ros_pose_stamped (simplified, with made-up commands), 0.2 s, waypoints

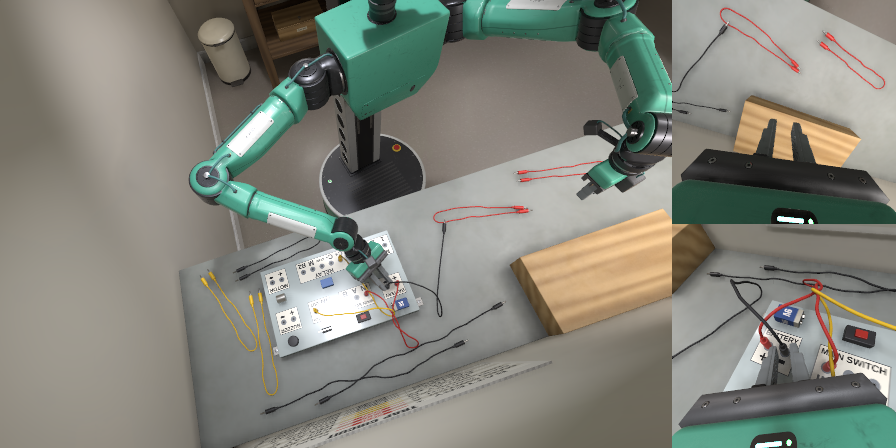R 642 -323 59, 67 24 -70, 34 -94 1, 18. L 722 161 296, 0 0 -100, 0 100 0, 22. Base. Camera 813 -467 1033, -38 10 -92, 46 88 -10
right_pose: {position: {x: 0.6423, y: -0.3227, z: 0.0592}, orientation: {x: -0.908, y: -0.161, z: -0.381, w: 0.065}}
right_gripper: {position: 0.0176}
left_pose: {position: {x: 0.7220, y: 0.1606, z: 0.2957}, orientation: {x: 0.000, y: -1.000, z: -0.002, w: 0.002}}
left_gripper: {position: 0.0223}
base: {forward: 0.0000, left: 0.0000, turn_left: 0.000}

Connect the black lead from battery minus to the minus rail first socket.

right_pose: {position: {x: 0.6318, y: -0.3266, z: 0.0707}, orientation: {x: -0.908, y: -0.161, z: -0.381, w: 0.065}}
left_pose: {position: {x: 0.7221, y: 0.1603, z: 0.2955}, orientation: {x: 0.000, y: -1.000, z: -0.002, w: 0.003}}
